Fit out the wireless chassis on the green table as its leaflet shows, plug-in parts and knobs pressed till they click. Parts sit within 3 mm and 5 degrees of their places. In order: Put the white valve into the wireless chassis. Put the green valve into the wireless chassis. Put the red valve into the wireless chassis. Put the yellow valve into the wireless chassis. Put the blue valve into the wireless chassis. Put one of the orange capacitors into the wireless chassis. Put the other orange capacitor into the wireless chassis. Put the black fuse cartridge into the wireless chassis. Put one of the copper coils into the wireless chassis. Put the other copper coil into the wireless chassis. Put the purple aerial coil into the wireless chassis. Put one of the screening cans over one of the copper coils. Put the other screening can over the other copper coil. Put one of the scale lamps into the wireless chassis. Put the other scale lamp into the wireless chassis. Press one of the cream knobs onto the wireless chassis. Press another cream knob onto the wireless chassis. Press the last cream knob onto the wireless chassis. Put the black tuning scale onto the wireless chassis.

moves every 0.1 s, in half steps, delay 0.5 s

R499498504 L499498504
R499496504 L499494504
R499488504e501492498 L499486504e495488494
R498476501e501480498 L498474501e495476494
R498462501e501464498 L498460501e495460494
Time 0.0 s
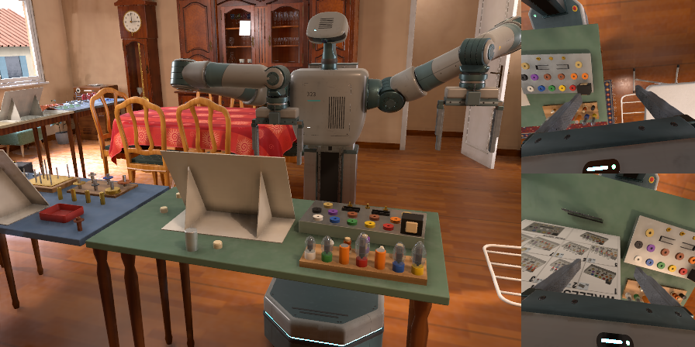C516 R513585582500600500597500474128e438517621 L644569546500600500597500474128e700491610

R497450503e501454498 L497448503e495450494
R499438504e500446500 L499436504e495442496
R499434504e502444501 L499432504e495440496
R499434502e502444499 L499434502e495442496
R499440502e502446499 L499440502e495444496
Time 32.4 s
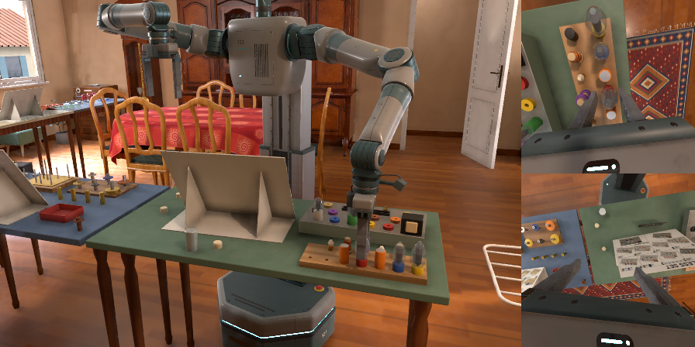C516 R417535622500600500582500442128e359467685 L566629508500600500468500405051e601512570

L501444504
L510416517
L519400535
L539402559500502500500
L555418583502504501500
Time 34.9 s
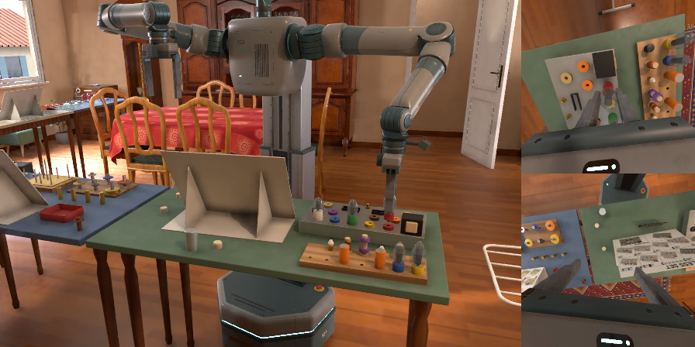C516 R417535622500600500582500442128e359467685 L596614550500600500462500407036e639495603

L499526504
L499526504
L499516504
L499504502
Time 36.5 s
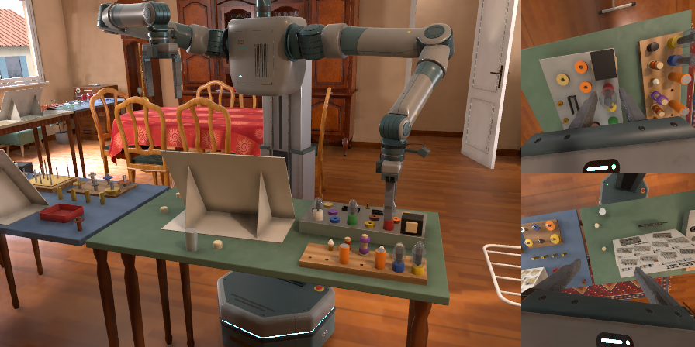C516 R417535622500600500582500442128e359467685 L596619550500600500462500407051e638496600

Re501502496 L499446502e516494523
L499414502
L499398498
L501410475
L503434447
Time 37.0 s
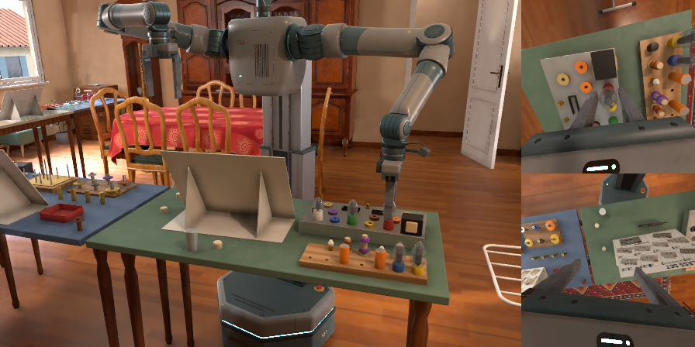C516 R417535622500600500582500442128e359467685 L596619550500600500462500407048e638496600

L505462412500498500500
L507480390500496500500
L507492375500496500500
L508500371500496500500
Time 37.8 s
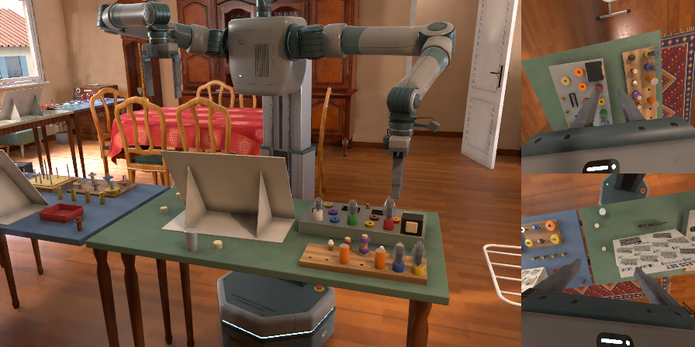C516 R417535622500600500582500442128e359467685 L597599537500600500463500407048e639494602

L506542408
L505546441496498499500
L506538473
L504528493
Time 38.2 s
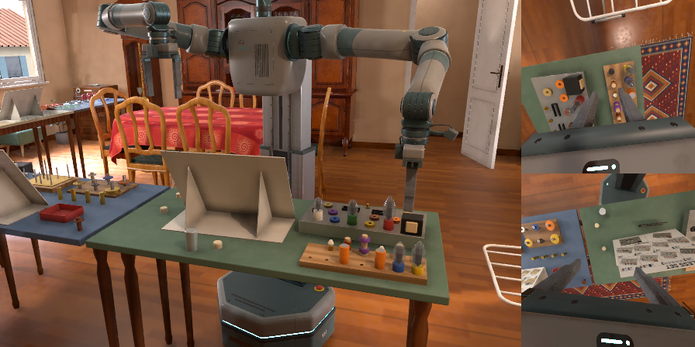C516 R417535622500600500582500442128e359467685 L598600515499600501466501406048e627498588

hold
hold
hold
hold
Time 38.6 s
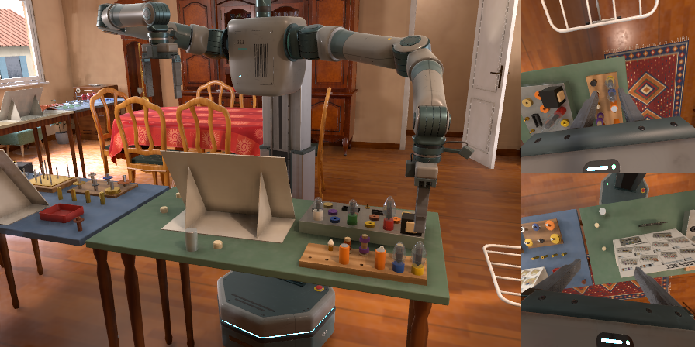C516 R417536621500600500582500442128e359467685 L599607498499600501467501405048e611504575

L499520502
L501544504
L501570504
L499582504
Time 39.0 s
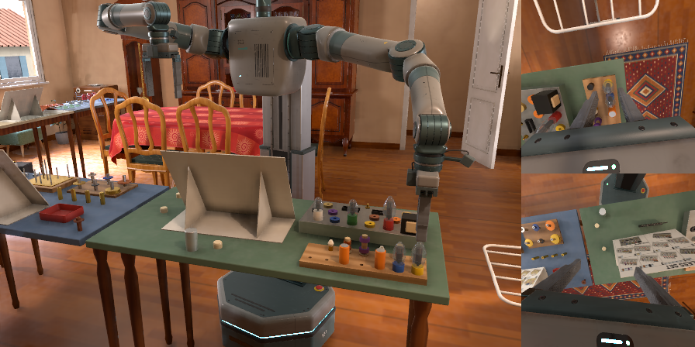C516 R417535622500600500582500442128e359467685 L600611496500600500468500405048e609507574

L499576504
L499558504
L499532504
hold
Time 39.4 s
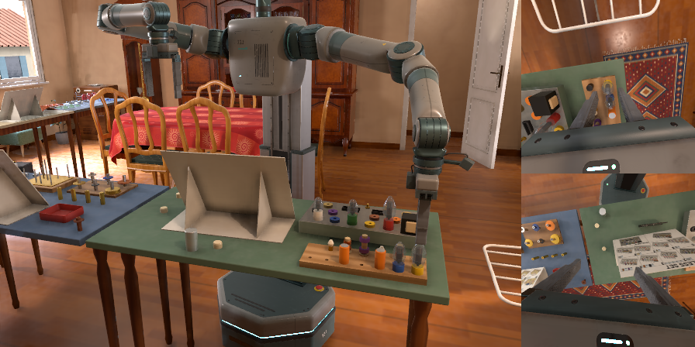C516 R417535622500600500582500442128e359467685 L600614496500600500467500405048e607509573

hold
hold
hold
hold
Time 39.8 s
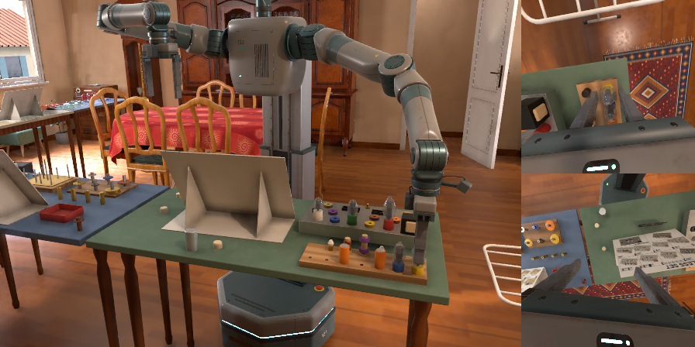C516 R417536622500600500582500442128e359467685 L599627496500600501467500405048e601518571

L499498502501500498460
L499496504500500500460
L499496504500500500465
hold
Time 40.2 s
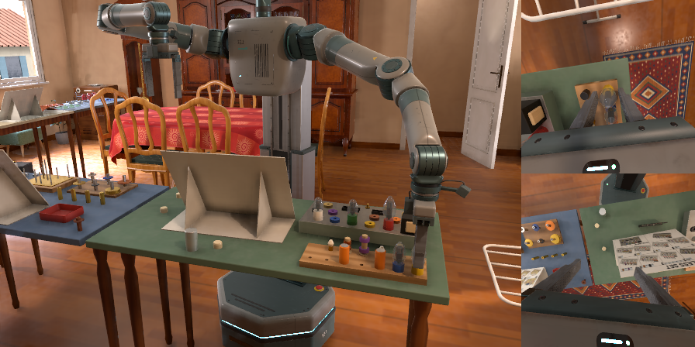C516 R417535622500600500582500442128e359467685 L600629496500600500467500405048e600519571

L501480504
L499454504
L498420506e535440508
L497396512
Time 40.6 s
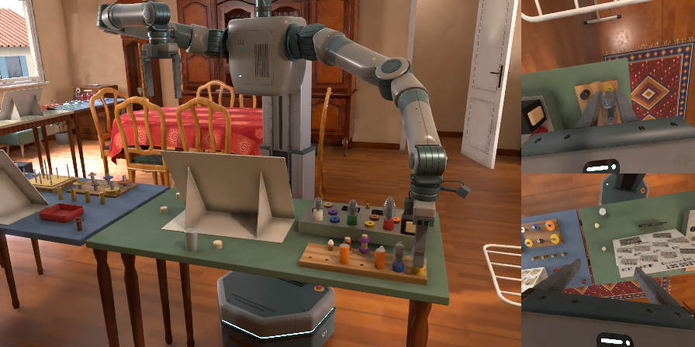C516 R417536622500600500582500442128e359467685 L599629496500600500467500405034e599519571

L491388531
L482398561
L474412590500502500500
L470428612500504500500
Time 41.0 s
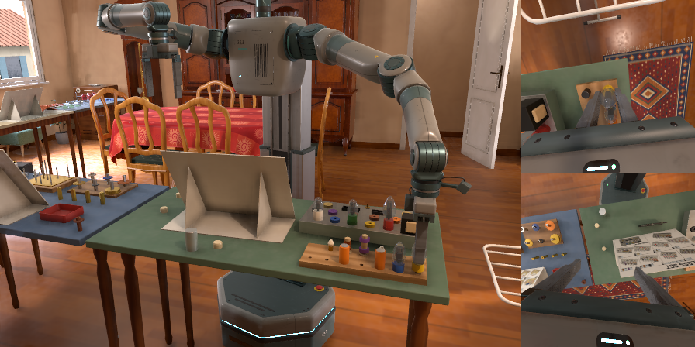C516 R417536622500600500582500442128e359467685 L600625496500600500467500405035e601517571

L466440625
L464452633501504502500
L460462636503504503500
L460474638
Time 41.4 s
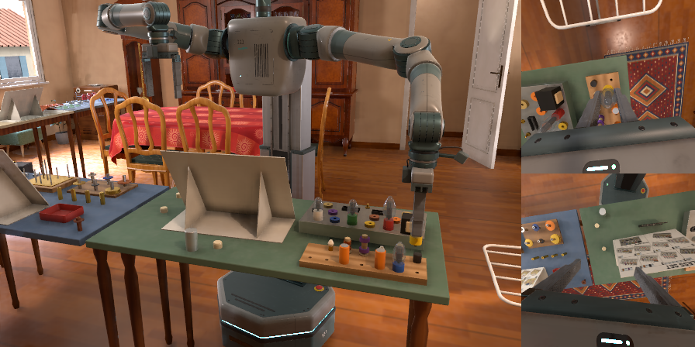C516 R417536622500600500582500442128e359467685 L598608502500600500467500405034e613504576

L459486640504504501500
L459500640502504501500
L464516625502504501500
L472538596
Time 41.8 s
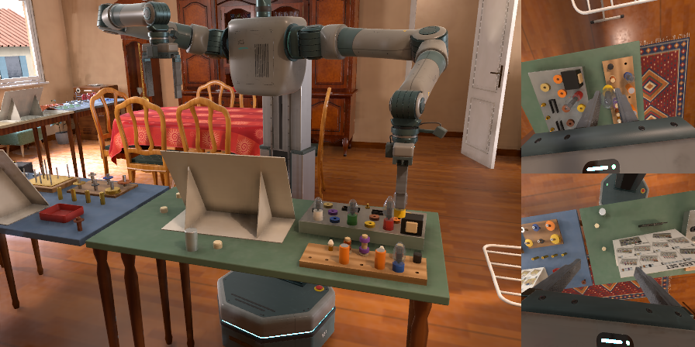C516 R417535622500600500582500442128e359467685 L592598522501600499465499406034e629497590

L484562562
L491584531
L496586513
L498566506
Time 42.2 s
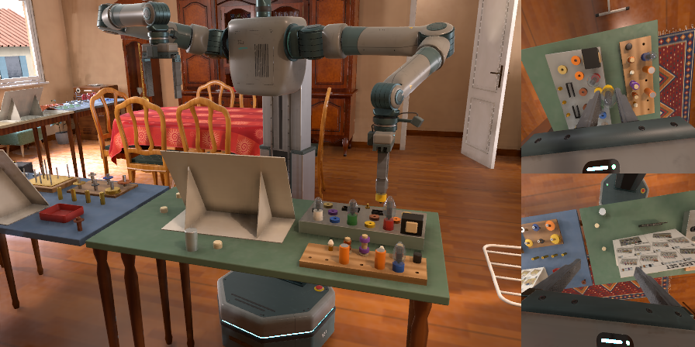C516 R417535622500600500582500442128e359467685 L586597545500600499463499407034e639494601

L501536504
L501512504
hold
L499498504
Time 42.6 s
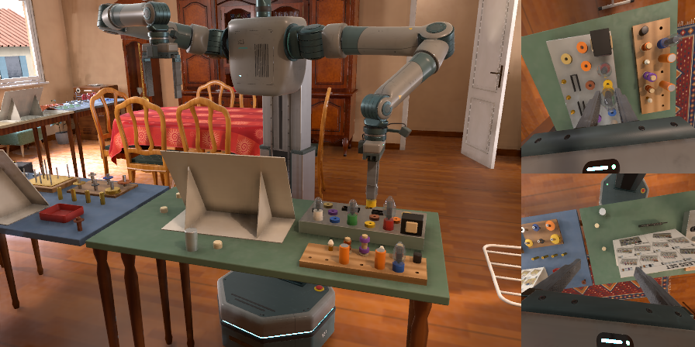C516 R417535622500600500582500442128e359467685 L583608555500600500463501407034e639495602

hold
hold
L499498502
hold
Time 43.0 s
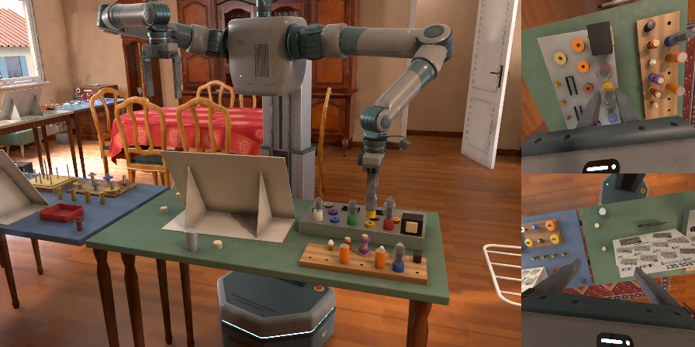C516 R417536622500600500582500442128e359467685 L583615555500600500463500407034e637496599

L499504502
L499512502
L499520502
L499522502
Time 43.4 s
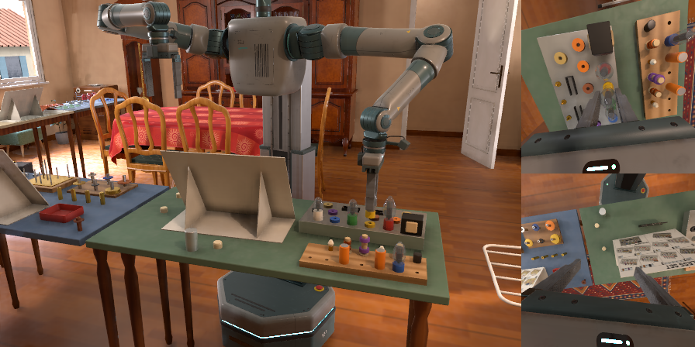C516 R417536622500600500582500442128e359467685 L583615555500600500463500407034e636496599

L499526502
L501526502
L499516502
L499504502
L499498502
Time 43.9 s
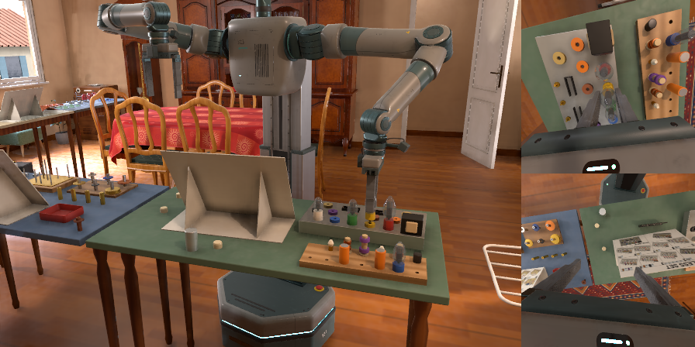C516 R417535622500600500582500442128e359467685 L583617555500600500463500407034e636497598

hold
hold
hold
L499496502500502500514
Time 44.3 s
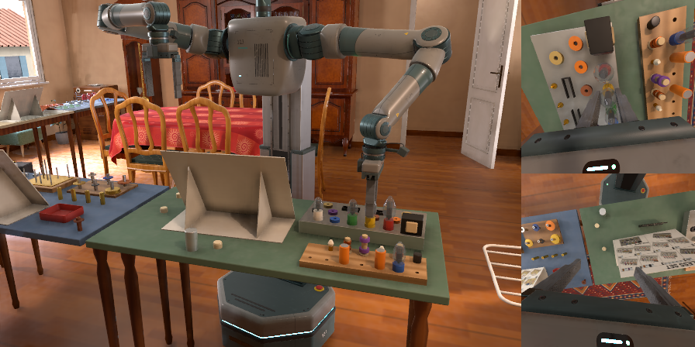C516 R417535622500600500582500442128e359467685 L583620555500600500463500407034e634498596

L499496502500502500512
hold
hold
hold
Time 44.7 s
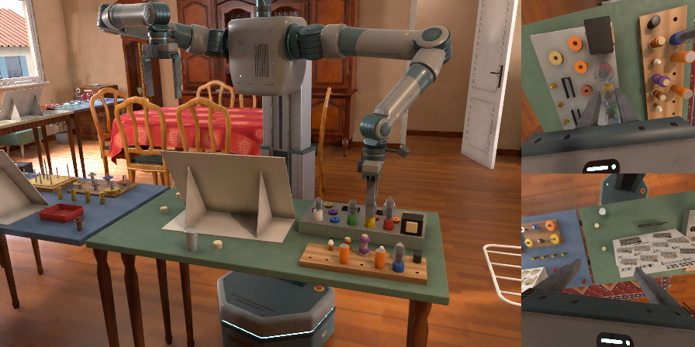C516 R417536622500600500582500442128e359467684 L583620555500600501463501407034e635498596

L499492504
L499472502
L499446502
L499420498
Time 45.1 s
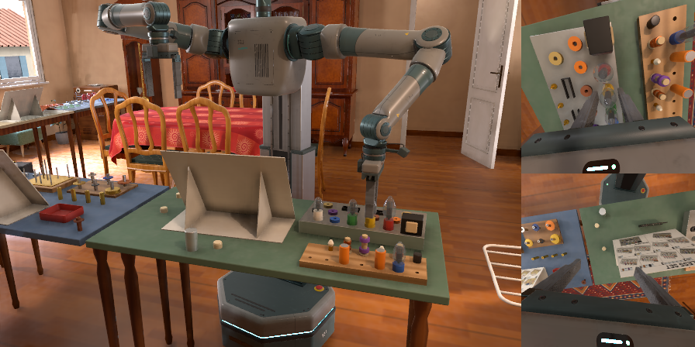C516 R417535622500600500582500442128e359467685 L583620555500600501462501408046e635498596

L502404492500498500500e525486534
L503410468
L506426437500498500500
L508452407500498500500
L511472384500496500500
